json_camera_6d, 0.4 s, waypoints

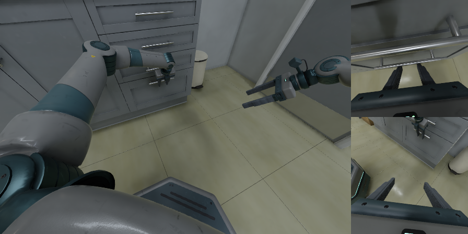R 359 -91 588, -58 23 78, 50 -66 56, 102. L -96 -256 911, -20 22 95, 92 -30 26, 51. Camera 722, 0 -65 -76
{"right": {"position": [0.359, -0.091, 0.588], "rotation": [-0.645, -0.716, -0.266, 0.499, -0.658, 0.563], "gripper": 0.102}, "left": {"position": [-0.096, -0.256, 0.911], "rotation": [-0.346, -0.927, 0.143, 0.917, -0.302, 0.262], "gripper": 0.051}}

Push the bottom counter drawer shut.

{"right": {"position": [0.358, -0.092, 0.588], "rotation": [-0.645, -0.717, -0.266, 0.499, -0.658, 0.564], "gripper": 0.102}, "left": {"position": [-0.081, -0.235, 0.876], "rotation": [-0.345, -0.928, 0.142, 0.917, -0.301, 0.261], "gripper": 0.105}}
